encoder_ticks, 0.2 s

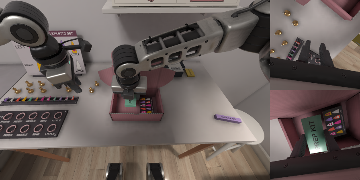R joints 99 11 -105 110 81 -78 104, 375 15 102, 24 -2 -97, -6 -100 1, 44. L joints 119 57 -114 128 96 -79 -1, 369 207 171, 14 0 -99, -93 -35 -13, 24. Torso joints 383. Base. Head 0 50. Camera 117 0 451, 64 0 -77, 0 -100 0
3177,2169,856,3300,2965,1158,3237,44,3405,2692,751,3501,3135,1154,2033,24,383,0,0,2048,2047,2618

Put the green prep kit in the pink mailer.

3166,2110,865,3237,2969,1163,3194,40,3405,2691,752,3501,3136,1154,2034,24,383,0,0,2048,2047,2617
